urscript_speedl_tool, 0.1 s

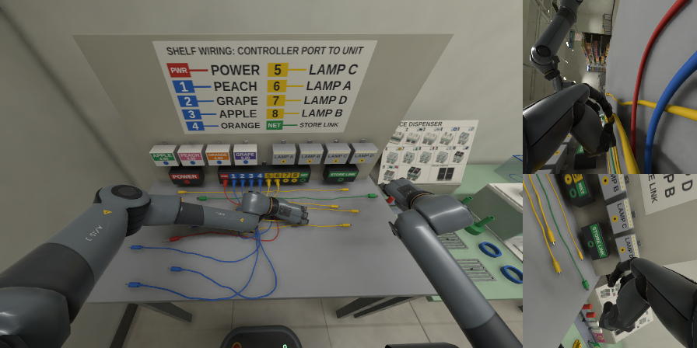R 453 474 361, 52 81 28, -24 -17 95, 16, tips 17 24 107, 26 68 109, 6 44 75, -13 41 67. L 156 601 385, 56 65 51, -79 23 57, 0, tips 15 -34 107, 25 -56 110, 6 -44 69, -13 -40 61. Base. Camera 616, 0 70 71, 100 0 0

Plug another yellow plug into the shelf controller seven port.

speedl(in_tool([0.000, 0.000, 0.000, 0.00, 0.00, 0.00]), a=5) # right
rq_move(213) # right
set_thumb([0.000, 0.000, 0.000]) # right
set_index([0.000, 0.000, 0.000]) # right
set_middle([0.000, 0.000, 0.000]) # right
set_ring([0.000, 0.000, 0.000]) # right
speedl(in_tool([-0.006, -0.003, -0.007, 0.00, 0.00, 0.00]), a=5) # left
rq_move(255) # left
set_thumb([-0.004, 0.039, 0.021]) # left
set_index([0.000, -0.034, 0.027]) # left
set_middle([0.000, 0.000, -0.010]) # left
set_ring([0.000, 0.000, 0.000]) # left
set_base([0.000, 0.000, 0.00])
